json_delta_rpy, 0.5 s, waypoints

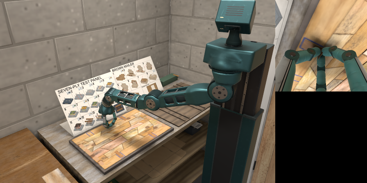R 231 -620 37, 0 4 -100, 4 100 4, 6, tips 0 -10 150, 9 5 150, -11 6 152. Base. Camera 976 387 867, -64 -63 -44, -69 72 -3

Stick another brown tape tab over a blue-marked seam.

{"arm": {"position": {"x": 0.0, "y": 1.0, "z": -3.3}, "rotation": {"roll": 0.3, "pitch": 0.1, "yaw": 0.0}, "grip": 0.33, "thumb": {"thumb_x": 0.0, "thumb_y": -24.9, "thumb_z": 2.7}, "index": {"index_x": 20.8, "index_y": 12.1, "index_z": 3.0}, "middle": {"middle_x": -11.4, "middle_y": 6.3, "middle_z": 1.3}}, "base": {"forward": 0.1, "left": 0.0, "turn_left": 0.0}}
